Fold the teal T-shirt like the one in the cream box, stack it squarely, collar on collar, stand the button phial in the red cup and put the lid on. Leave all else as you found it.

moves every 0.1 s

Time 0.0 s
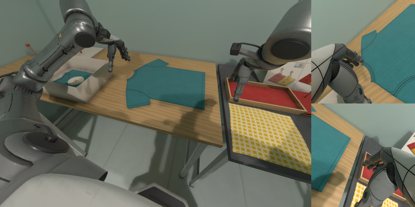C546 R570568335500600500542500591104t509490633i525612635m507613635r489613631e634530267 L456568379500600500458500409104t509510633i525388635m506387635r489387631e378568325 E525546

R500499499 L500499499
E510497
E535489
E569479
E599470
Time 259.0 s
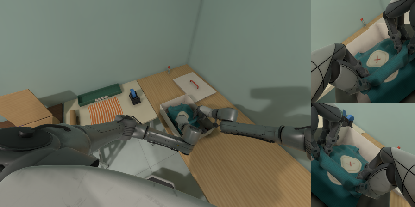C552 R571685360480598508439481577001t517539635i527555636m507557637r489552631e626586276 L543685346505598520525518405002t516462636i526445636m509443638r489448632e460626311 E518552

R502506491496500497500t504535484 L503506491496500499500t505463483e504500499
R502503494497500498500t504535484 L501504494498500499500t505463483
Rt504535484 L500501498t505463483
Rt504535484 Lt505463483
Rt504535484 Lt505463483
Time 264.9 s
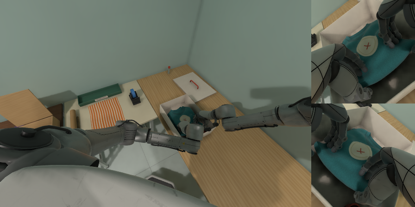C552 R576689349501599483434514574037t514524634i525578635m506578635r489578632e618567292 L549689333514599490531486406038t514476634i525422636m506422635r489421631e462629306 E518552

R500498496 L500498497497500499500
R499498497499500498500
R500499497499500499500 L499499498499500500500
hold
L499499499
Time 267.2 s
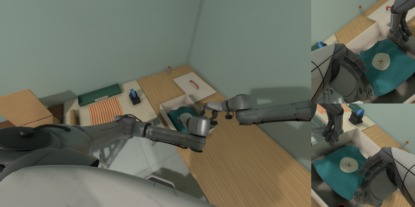C552 R579662349496599489434505575037t514524634i525578635m506578635r489578632e628547285 L545662333512599499531495405038t514476634i525422636m506422635r489421631e460626312 E518552

R503480498502500503500 L491480502503500502500
R503483498502499502500 L494482501503501501500e498481524
R503485498502500501500 L494485502e498455550
R502488499502500501500 L492488503502500501500e499457544
R501492498501500501500 L492491503e500476522
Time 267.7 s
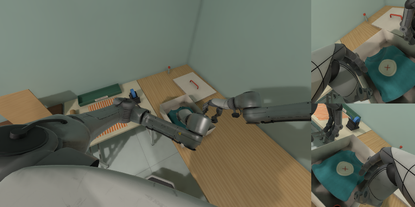C552 R581655348493600493433501574037t514524634i525578635m506578635r489578632e632542280 L542655334510599503531500405038t514476634i525422636m506422635r489421631e459612327 E518552

R500495498 L496495500e500492507
hold
hold
hold
hold
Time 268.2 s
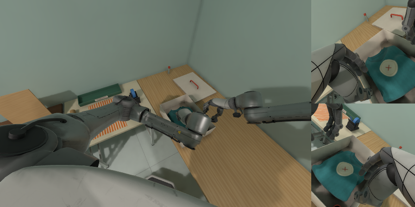C552 R581654348492599493433500574037t514524634i525578635m506578635r489578632e632541280 L541654334510599503531500405038t514476634i525422636m506422635r489421631e459611328 E518552

hold
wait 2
B501501498
B504503491
R498500500 B510508480
B516513468
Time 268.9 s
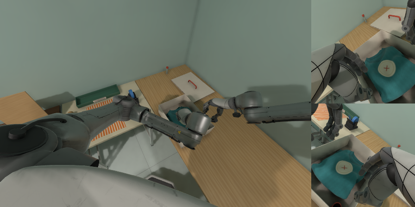C552 R581654349492599493433500574037t514524634i525578635m506578635r489578632e632542281 L541654335510599503530500405038t514476634i525422636m506422635r489421631e459611330 E518552

B521517456
B526520446
B531523437
B535525430
B537526425
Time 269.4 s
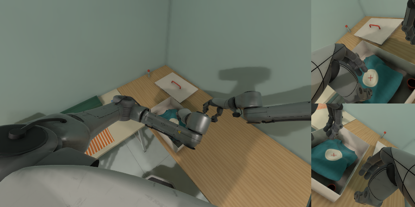C552 R581654349493599493433500574037t514524634i525578635m506578635r489578632e632542281 L542654335510599503531500405038t514476634i525422636m506422635r489421631e459611329 E518552

B538527422
R499499499 B539528422
B538528423
B536526426
B534525431
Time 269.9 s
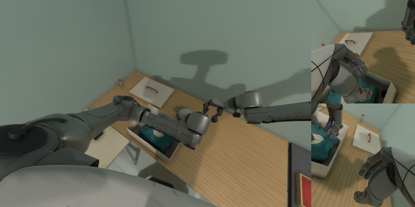C552 R581654348492599493433500574037t514524634i525578635m506578635r489578632e633542278 L542654334510599503531500405038t514476634i525422636m506422635r489421631e461611331 E518552

B531523437
B526519446
B521516457
B515512469
B509507480
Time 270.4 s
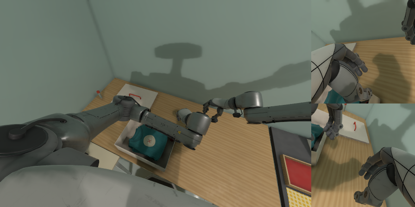C552 R581654348492599493433500574037t514524634i525578635m506578635r489578632e633541278 L541654334510599503531500405038t514476634i525422636m506422635r489421631e460611329 E518552

hold
hold
hold
hold
hold
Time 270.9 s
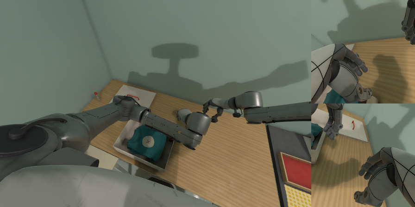C552 R581654348492599493433500574037t514524634i525578635m506578635r489578632e632542280 L541654335510599503531500405038t514476634i525422636m506422635r489421631e459611329 E518552

E503501
E516504
E534507
E543509
E535507
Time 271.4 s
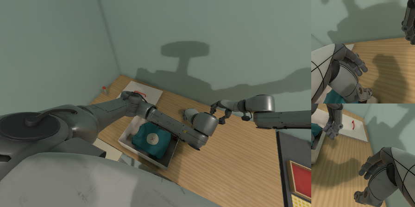C553 R590654341492599494439500579037t514524634i525578635m506578635r489578632e636541269 L550653331510599502523500403038t514476634i525422636m506422635r489421631e467610331 E522553

hold
hold
hold
hold
hold
hold
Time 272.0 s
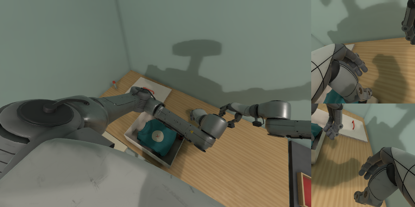C554 R601653332491599495447500585037t514524634i525578635m506578635r489578632e639541256 L559653326510599501513500401038t514476634i525422636m506422635r489421631e477610334 E528554

L492499501499499500500e495498504
L485499502498497500500e490494509
L479500504498496500500e487490513
L476500504497495500500e484489514
L472500505497494500500e480490514
